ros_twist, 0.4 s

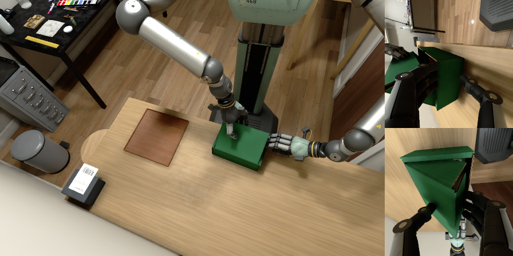R 475 -7 959, 12 35 -93, -99 15 -7, 52, tips 0 -36 145, 23 35 147, 0 34 147, -23 34 146. L 480 148 882, -11 -83 -55, 8 55 -83, 43, tips 0 31 145, 23 -29 147, 0 -29 147, -23 -29 147. Base. Camera 915 12 1774, -43 -22 -88, -29 95 -9

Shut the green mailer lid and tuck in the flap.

right_twist: {linear: {x: 0.001, y: 0.002, z: -0.033}, angular: {x: -0.19, y: -0.18, z: -0.01}}
right_gripper: {position: 0.052}
right_thumb: {thumb_x: 0.000, thumb_y: -0.001, thumb_z: 0.002}
right_index: {index_x: 0.000, index_y: 0.000, index_z: 0.000}
right_middle: {middle_x: 0.000, middle_y: 0.000, middle_z: 0.000}
right_ring: {ring_x: 0.000, ring_y: 0.000, ring_z: 0.000}
left_twist: {linear: {x: 0.000, y: 0.002, z: 0.000}, angular: {x: 0.00, y: 0.00, z: 0.00}}
left_gripper: {position: 0.028}
left_thumb: {thumb_x: 0.000, thumb_y: 0.000, thumb_z: 0.000}
left_index: {index_x: 0.000, index_y: 0.000, index_z: 0.000}
left_middle: {middle_x: 0.000, middle_y: 0.000, middle_z: 0.000}
left_ring: {ring_x: 0.000, ring_y: 0.000, ring_z: 0.000}
cmd_vel: {linear: {x: 0.000, y: 0.000}, angular: {z: 0.000}}
